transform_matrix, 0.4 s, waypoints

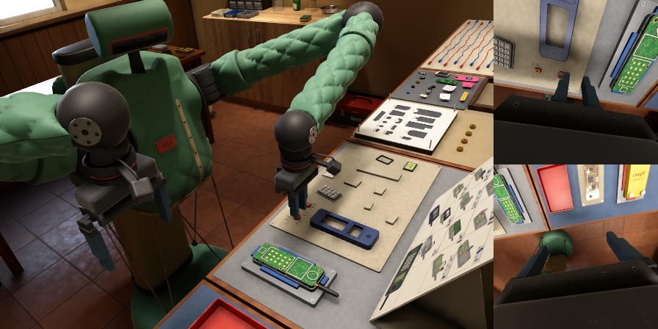R 529 -437 260, 0 0 -100, 0 -100 0, 110. L 602 -62 66, 0 -1 -100, -6 -100 1, 23. Camera 954 -671 659, -53 65 -54, 81 57 -11
right matrix: 1.000 0.001 -0.002 0.529 0.001 -1.000 0.003 -0.437 -0.002 -0.003 -1.000 0.260; gripper: 0.110
left matrix: 0.998 -0.057 0.004 0.602 -0.057 -0.998 -0.009 -0.062 0.005 0.008 -1.000 0.066; gripper: 0.023

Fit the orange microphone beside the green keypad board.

right matrix: 1.000 0.002 -0.002 0.529 0.002 -1.000 0.002 -0.438 -0.002 -0.002 -1.000 0.260
left matrix: 0.997 -0.073 0.001 0.584 -0.073 -0.997 -0.003 0.017 0.001 0.003 -1.000 0.048
